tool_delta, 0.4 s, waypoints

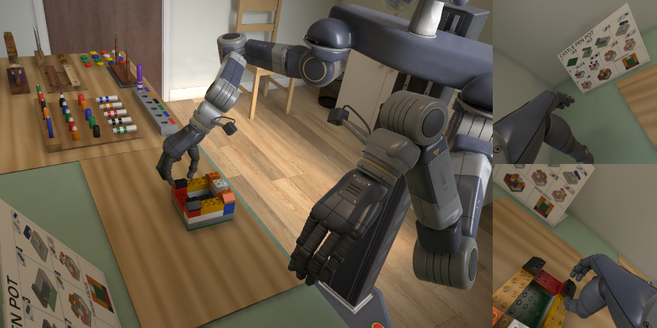R -100 615 834, 1 100 -2, -86 0 -51, 38, tips 15 20 124, 23 73 126, 6 73 125, -10 43 59, -22 40 54. L 169 431 431, 0 100 0, 74 0 67, 96, tips 15 12 123, 21 -106 124, 4 -106 125, -13 -107 122, -28 -104 102. Base. Camera 718, 7 55 83, 99 -12 0

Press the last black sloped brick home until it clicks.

R494499482504499452499t500499500i500500500m500500500r500498507l501498503 L499500499500500500500 B500500500
